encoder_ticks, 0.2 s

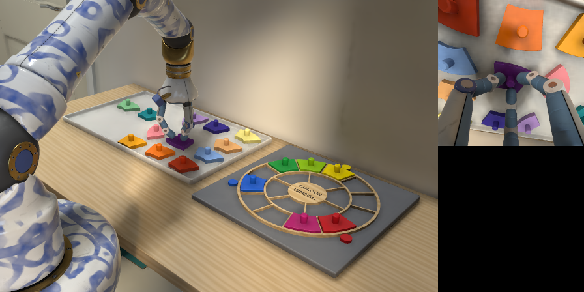R joints -20 57 9 64 -10 60 -46, 607 244 36, 0 -1 -100, 26 97 -1, 21, tips 0 -19 146, 16 9 147, -16 10 147. Torso joints 526. Base. Camera -144 -557 543, 67 60 -44, 67 -74 3
1824,2698,2151,2772,1939,2732,1529,21,0,-19,146,16,9,147,-16,10,147,526,0,0,2048

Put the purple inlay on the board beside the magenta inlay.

1823,2702,2150,2771,1938,2727,1530,15,0,-15,147,12,7,147,-12,7,147,526,0,0,2048
